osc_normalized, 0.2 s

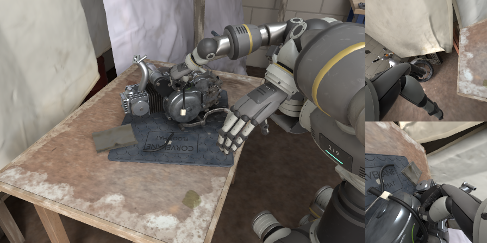R 370 -610 191, -10 -34 -93, 97 -25 -1, 2, tips 12 28 104, 13 49 105, 6 37 56, -8 35 50, -18 34 45. L 470 -50 392, 0 0 -100, -100 0 0, 81, tips 13 10 103, 18 -89 104, 3 -90 105, -11 -90 102, -24 -88 86. Camera 749 296 739, -32 -74 -59, -92 40 0

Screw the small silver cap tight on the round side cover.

[0.002, 0.001, 0.003, -0.006, -0.010, -0.142, 1.00, 0.005, 0.016, -0.006, 0.006, -0.018, -0.007, 0.000, 0.004, -0.006, -0.003, 0.006, -0.006, 0.000, 0.000, 0.000, 0.000, 0.000, 0.000, 0.000, 0.000, 0.000, -1.00, 0.000, 0.000, 0.000, 0.000, 0.000, 0.000, 0.000, 0.000, 0.000, 0.000, 0.000, 0.000, 0.000, 0.000, 0.000]
